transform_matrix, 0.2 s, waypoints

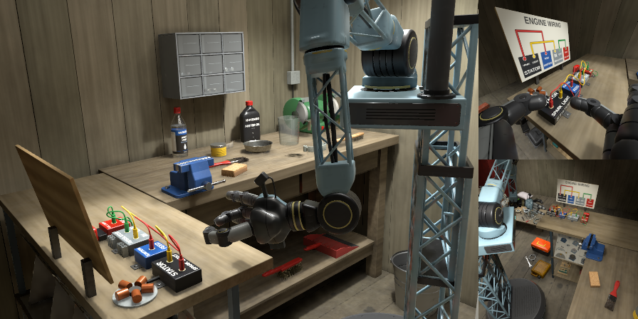R 398 600 135, 98 6 -21, 6 -100 -2, 39, tips 0 -32 158, 30 123 158, 0 30 160, -30 123 158. Base. Camera 32 1384 510, 34 -91 -25, -94 -34 -4
matrix: 0.208 0.062 0.976 0.398 -0.005 -0.998 0.064 0.600 0.978 -0.019 -0.207 0.135; gripper: 0.039; thumb: 0.000 -0.032 0.158; index: 0.030 0.123 0.158; middle: 0.000 0.030 0.160; ring: -0.030 0.123 0.158
base: 0.000 0.000 0.000

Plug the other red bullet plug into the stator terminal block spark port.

matrix: 0.195 0.054 0.979 0.373 -0.003 -0.998 0.056 0.587 0.981 -0.014 -0.195 0.175; gripper: 0.041; thumb: 0.000 -0.033 0.158; index: 0.030 0.124 0.157; ring: -0.030 0.124 0.157
